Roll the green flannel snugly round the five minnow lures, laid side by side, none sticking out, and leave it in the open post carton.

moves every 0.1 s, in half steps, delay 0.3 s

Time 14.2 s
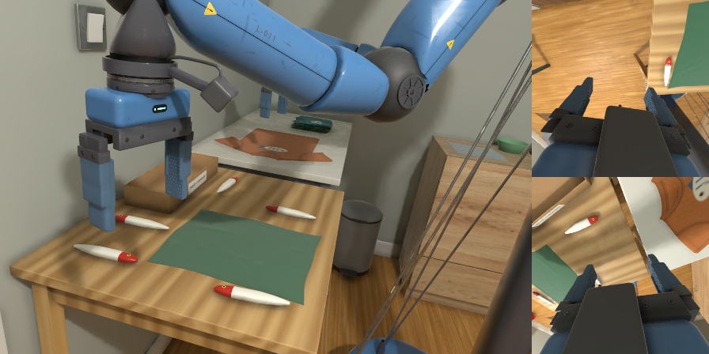C521 R510557531500600500551500586094e586505505 L469549341500600500551500586094e540511373

hold
B502502503
B508508512
B515515522
B521521530
B525525536
B527527539
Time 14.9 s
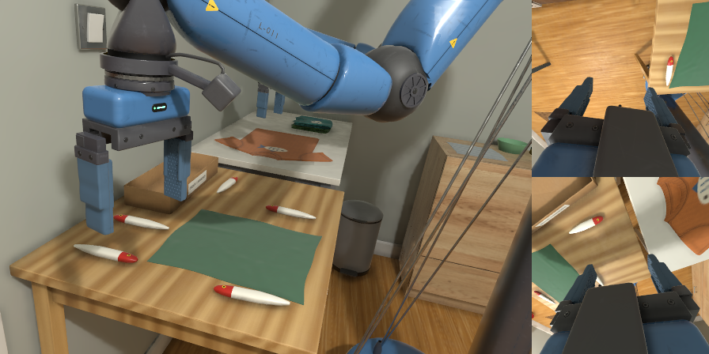C521 R506557527499600500549501587094e583505504 L470548337500600500549500587094e539511371

B526526537
B522522532
R508496502 B516516524
L509492504 B508509514
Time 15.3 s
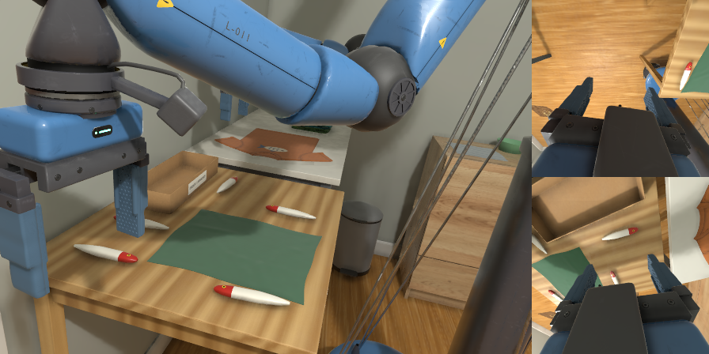C521 R478558507500600500539500592094e560505494 L464550314500600500539500592094e531511357

hold
hold
hold
hold
